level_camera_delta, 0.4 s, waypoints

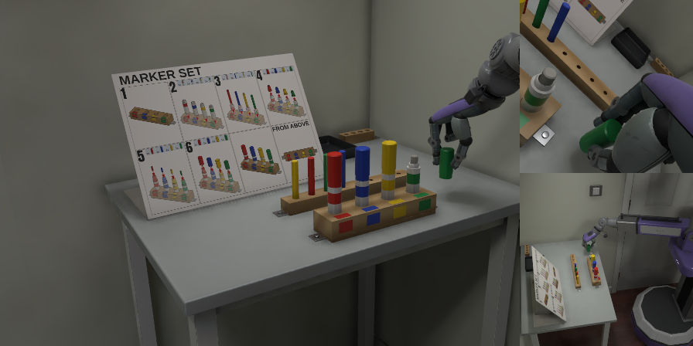R 342 340 996, 0 100 0, -56 0 83, 18, tips 15 29 122, 24 63 123, 6 63 123, -8 29 64, -17 31 57. Base. Camera 425, -2 33 94, 100 5 0

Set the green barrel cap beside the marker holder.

R500552500500500500485t501509497i499496499m500495498r500500499l501500501 B500500500
